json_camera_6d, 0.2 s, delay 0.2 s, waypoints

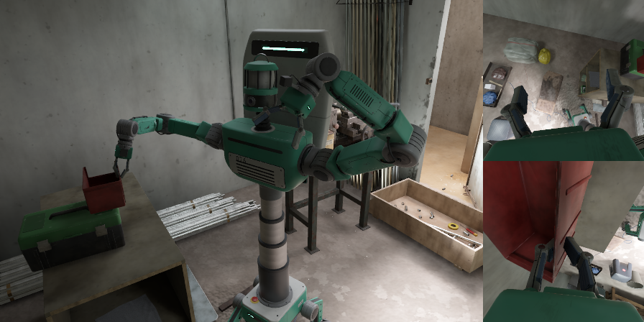R -545 66 1584, -17 99 3, 92 15 35, 4. L 81 -67 918, -60 80 -3, -69 -50 52, 116. Base. Camera 1007, -6 -90 -43
{"right": {"position": [-0.545, 0.066, 1.584], "rotation": [-0.344, -0.085, 0.935, 0.924, 0.149, 0.353], "gripper": 0.004}, "left": {"position": [0.081, -0.067, 0.918], "rotation": [-0.397, -0.330, -0.857, -0.694, -0.503, 0.515], "gripper": 0.116}, "base": [0.000, 0.000, 0.000]}

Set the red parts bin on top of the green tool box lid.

{"right": {"position": [-0.542, 0.091, 1.594], "rotation": [-0.357, -0.082, 0.931, 0.917, 0.161, 0.366], "gripper": 0.000}, "left": {"position": [0.082, -0.067, 0.918], "rotation": [-0.395, -0.331, -0.857, -0.694, -0.504, 0.515], "gripper": 0.116}, "base": [0.000, 0.000, 0.000]}
